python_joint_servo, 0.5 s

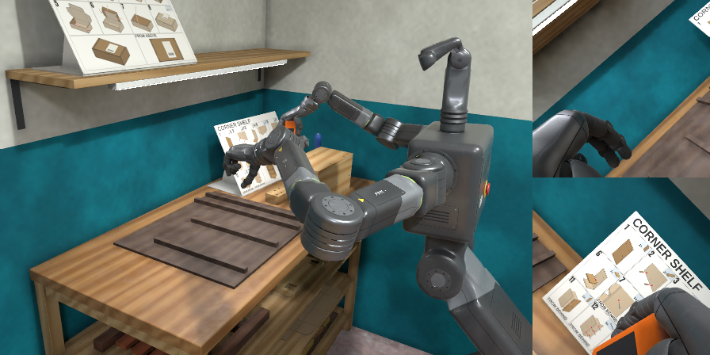R joints 78 42 -46 75 59 -78 11, 646 -315 234, 7 -1 -100, 98 18 7, 35, tips -2 21 122, 21 67 125, 5 74 126, -13 67 122, -28 68 109. L joints 86 77 -68 126 58 -52 44, 497 270 272, 41 -11 -91, -88 23 -42, 38, tips 15 -20 124, 24 -73 125, 6 -73 125, -10 -40 66, -21 -39 60. Torso joints 263. Base. Camera -141 1244 689, 46 -82 -34, -86 -50 3
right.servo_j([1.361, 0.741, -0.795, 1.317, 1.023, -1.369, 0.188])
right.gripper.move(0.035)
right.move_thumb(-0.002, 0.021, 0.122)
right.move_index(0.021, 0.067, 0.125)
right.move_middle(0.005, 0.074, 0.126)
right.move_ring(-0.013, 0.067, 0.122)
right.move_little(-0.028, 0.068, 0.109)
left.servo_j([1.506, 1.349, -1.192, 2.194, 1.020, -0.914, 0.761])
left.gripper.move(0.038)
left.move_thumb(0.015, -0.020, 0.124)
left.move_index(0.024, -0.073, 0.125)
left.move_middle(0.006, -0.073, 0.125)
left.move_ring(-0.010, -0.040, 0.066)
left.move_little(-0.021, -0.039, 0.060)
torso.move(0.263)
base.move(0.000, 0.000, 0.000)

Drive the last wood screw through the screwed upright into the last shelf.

right.servo_j([1.320, 0.753, -0.789, 1.331, 1.028, -1.338, 0.184])
right.gripper.move(0.020)
right.move_thumb(0.004, 0.046, 0.115)
right.move_index(0.020, 0.054, 0.121)
right.move_middle(0.005, 0.064, 0.123)
right.move_ring(-0.012, 0.064, 0.121)
left.servo_j([1.506, 1.350, -1.192, 2.195, 1.020, -0.913, 0.761])
left.move_index(0.024, -0.074, 0.125)
left.move_ring(-0.010, -0.040, 0.067)
